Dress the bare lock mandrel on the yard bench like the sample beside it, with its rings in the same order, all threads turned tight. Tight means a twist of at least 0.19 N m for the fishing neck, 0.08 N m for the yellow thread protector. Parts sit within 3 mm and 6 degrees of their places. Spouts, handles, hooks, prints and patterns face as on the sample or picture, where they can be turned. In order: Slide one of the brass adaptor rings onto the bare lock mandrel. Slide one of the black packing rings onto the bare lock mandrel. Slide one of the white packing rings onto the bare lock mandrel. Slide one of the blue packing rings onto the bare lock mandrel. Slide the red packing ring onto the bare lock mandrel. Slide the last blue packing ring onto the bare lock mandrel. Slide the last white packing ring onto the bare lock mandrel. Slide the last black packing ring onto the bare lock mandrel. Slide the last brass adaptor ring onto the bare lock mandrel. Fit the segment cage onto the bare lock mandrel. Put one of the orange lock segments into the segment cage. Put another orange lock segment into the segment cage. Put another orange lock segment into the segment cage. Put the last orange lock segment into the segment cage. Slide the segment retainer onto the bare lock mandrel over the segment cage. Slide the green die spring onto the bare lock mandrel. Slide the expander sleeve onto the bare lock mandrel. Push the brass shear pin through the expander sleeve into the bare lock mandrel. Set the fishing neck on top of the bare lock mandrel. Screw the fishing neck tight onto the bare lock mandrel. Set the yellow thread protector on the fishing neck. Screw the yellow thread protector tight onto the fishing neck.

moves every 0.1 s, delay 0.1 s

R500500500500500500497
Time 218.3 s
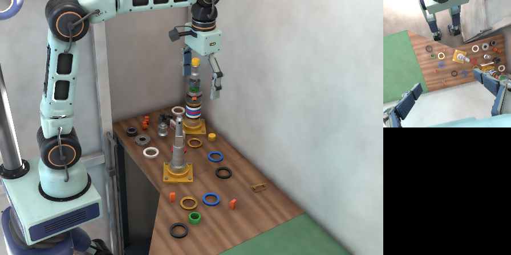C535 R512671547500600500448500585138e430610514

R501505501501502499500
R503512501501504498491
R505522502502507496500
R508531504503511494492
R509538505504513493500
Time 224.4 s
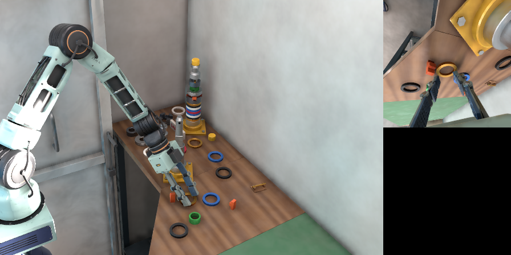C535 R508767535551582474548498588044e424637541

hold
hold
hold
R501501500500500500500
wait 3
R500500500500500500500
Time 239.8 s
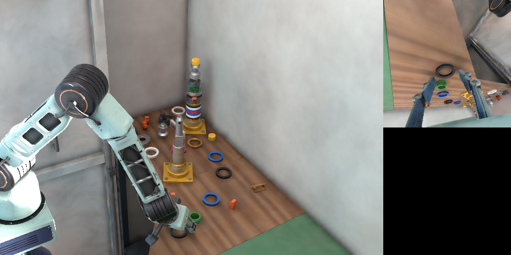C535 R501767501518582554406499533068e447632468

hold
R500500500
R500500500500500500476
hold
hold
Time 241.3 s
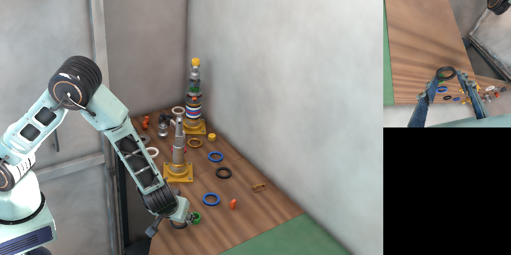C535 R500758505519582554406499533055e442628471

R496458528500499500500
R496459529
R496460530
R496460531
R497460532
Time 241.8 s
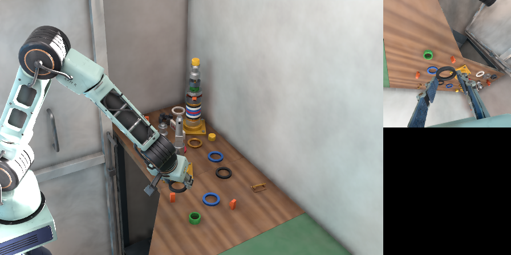C535 R498735521518582554405500532055e425616482

R497460532
R496461532
R496461532
R497461533
R497463535
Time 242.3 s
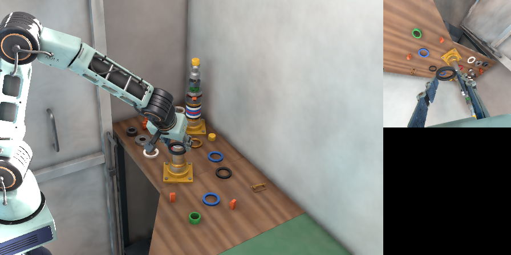C535 R497713538518582554405500532055e411611487

R497466537
R498472541
R500481544
R502499544
R503514540
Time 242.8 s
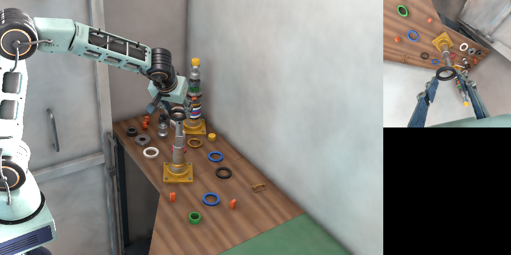C535 R497699561518582554405499532055e407610491

R502525525
R501531509
R500535500
R500537499
R500531500
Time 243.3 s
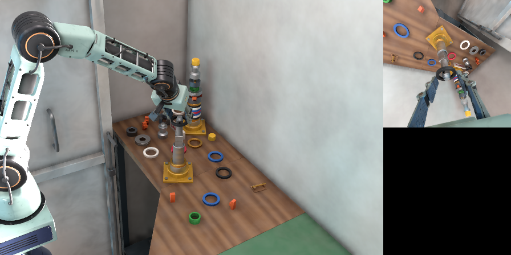C535 R498714570518582555405499532055e417613495

R500521499
R500510499
hold
hold
hold
hold
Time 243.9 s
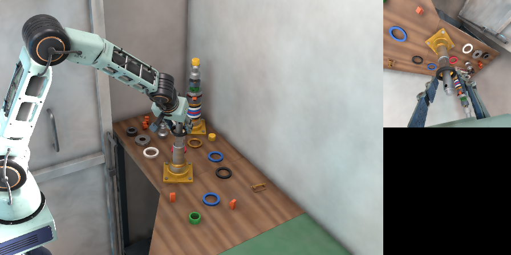C535 R498722570518582555405499532055e422615495

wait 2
R500508500
R499518499
R499525499
R499529499499500500500
R499531499
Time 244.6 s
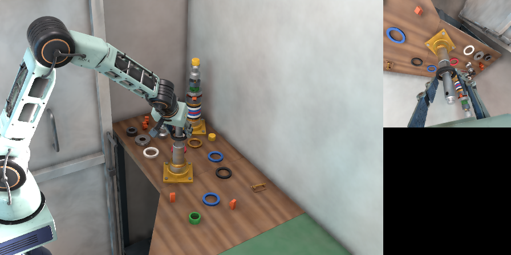C535 R498728570518582555405500532055e426617495

R499529499
R499527499
R499526499
R499526499
R499526499
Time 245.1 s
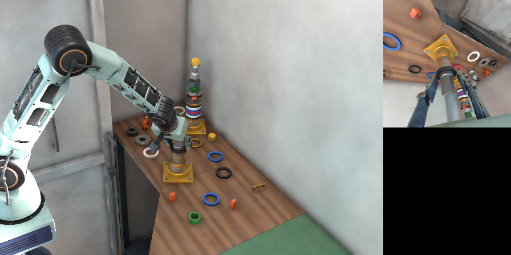C535 R498741570518582554405500532055e435622495

R499526499
R499525499
R499521499
R499517499
R499511499
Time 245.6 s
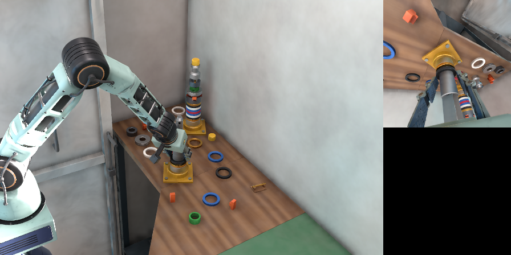C535 R498753570518582554405500532055e444628492

hold
hold
hold
hold
R499506499499500500510
R499505499499500500512
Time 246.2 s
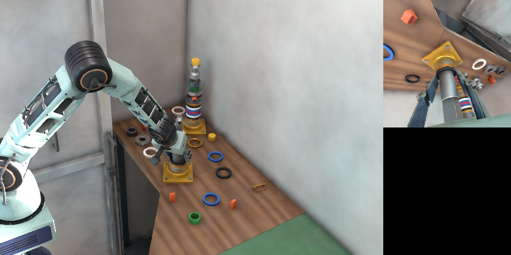C535 R498754570518582555405500532056e446629491

R499501500
R500497500
R500497499
R499497497500500500503
R496495489
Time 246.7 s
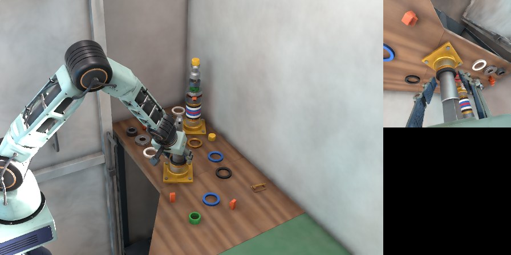C535 R498754569518582554405500532069e445629492

R494494481500500500504
R490492472
R483491468500499501500e481486480
R471493474500496500500e480487481
R460499487500494500500e485491483
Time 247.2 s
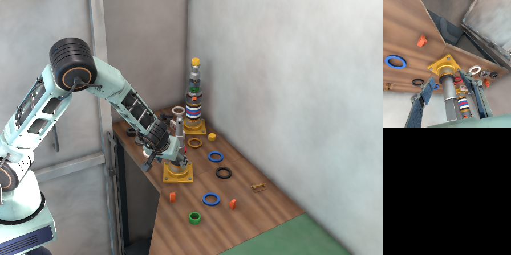C535 R491750556518582554405500531075e439624483

R460504507500491500500
R465507526500489500500
R475509540500490501500
R486509547500491501500
R493509550500491500500
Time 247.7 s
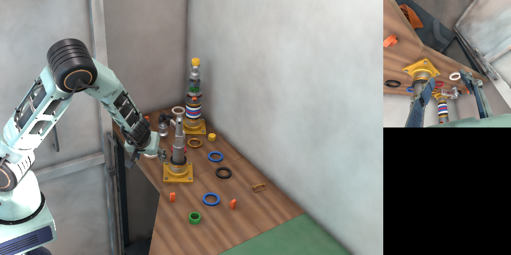C535 R473752568508582557401500515075e439624482

R497508549500492500500
R498506546500493500500
R499506543500494499500
R500505533501495499500
R500503521501497500500
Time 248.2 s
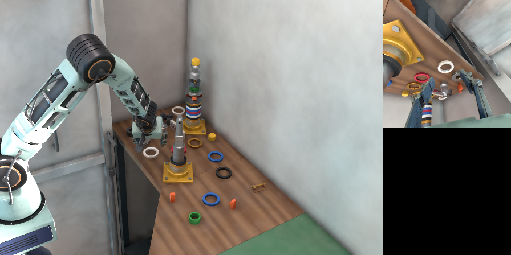C535 R472756592501582557400500501075e445630504

R500501509
R500500503
hold
hold
hold
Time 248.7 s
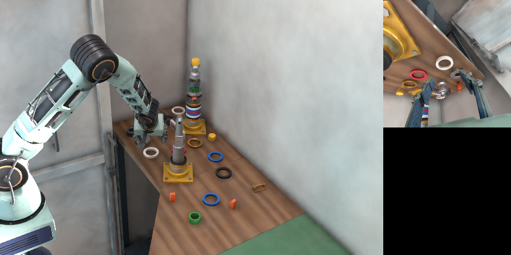C535 R472757597499582557400500498075e446632508

R500506500
R500514500500499500500
R500520501
R500521501500500500493
R500517500
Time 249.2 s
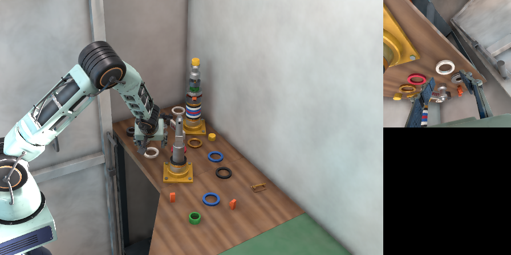C535 R472764598499582557400500498075e450637508

R500512500
R500506499
hold
hold
R500500501500500500477
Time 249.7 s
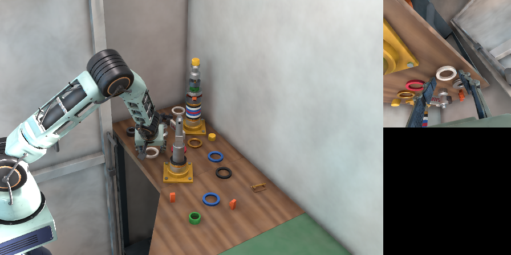C535 R472768597499582557400500498068e455641507

hold
hold
hold
hold
hold
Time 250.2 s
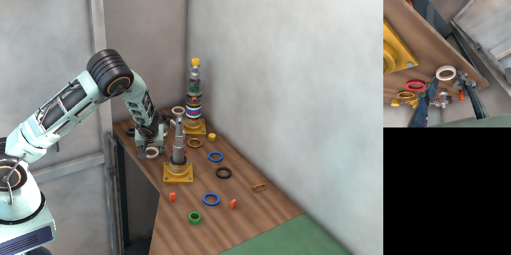C535 R472768598499582557400500498055e455641507

hold
hold
R500491499500499500500
R500480499500498500500e480481506
R500466500500497500500e468472508
R500456501500496500500e463469505
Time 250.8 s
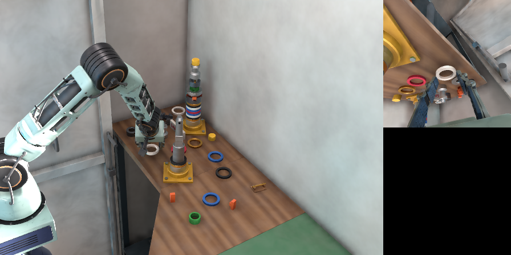C535 R472762597498582558400500496055e451638508

R501451499499496500500e463471500
R502449499499495500500e467475495
R504449496500495500500e471479492
R507449493500495500500
R512450489500495500500
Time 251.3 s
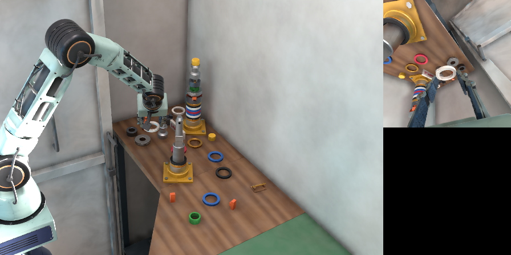C535 R473734596493582557401501487055e432623507

R516453486500494501500
R520456482500494501500
R523459479500494500500
R526463475501494500500
R528466473501494500500
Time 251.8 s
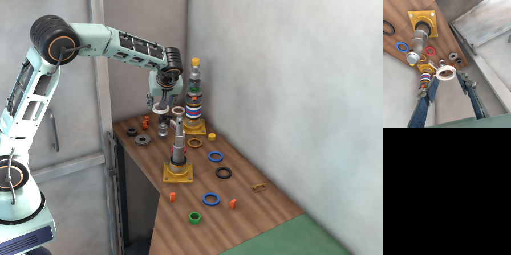C535 R483709586487582555403500477055e426618501

R530469472500494500500
R530474472500494500500
R523494477500494501500
R516516484500495501500
R509529493500497500500
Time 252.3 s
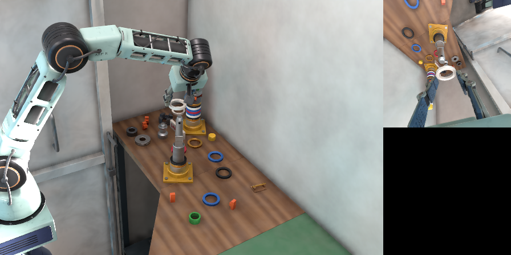C535 R496697572481582554406500467055e432620497

R503533499
R499536500
R499538500
R500531500500500500500
R500523500
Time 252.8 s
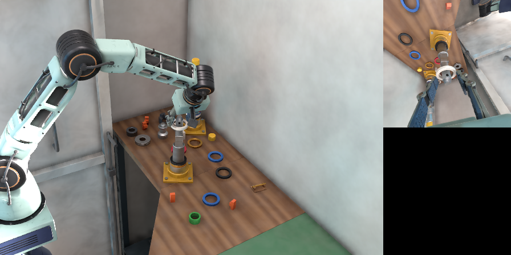C535 R498717570479582553407500464055e439625497

R500511500
hold
hold
hold
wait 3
R500510500
